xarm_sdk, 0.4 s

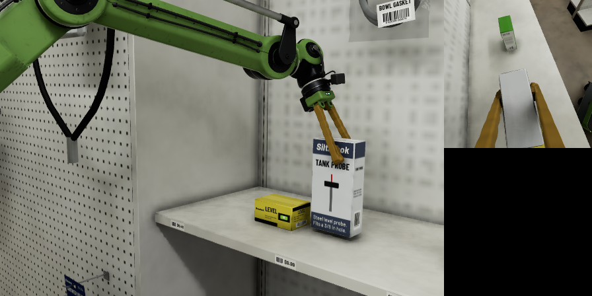R 424 -883 194, -36 -34 -87, -70 72 0, 54. Camera -648 -596 373, 99 0 -15, 0 -100 0
arm.set_servo_cartesian([424.0, -882.8, 193.7, 180.0, -29.8, -136.0])
arm.set_gripper_position(476)

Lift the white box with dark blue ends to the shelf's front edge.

arm.set_servo_cartesian([424.0, -883.2, 200.1, 180.0, -29.7, -136.0])
arm.set_gripper_position(444)
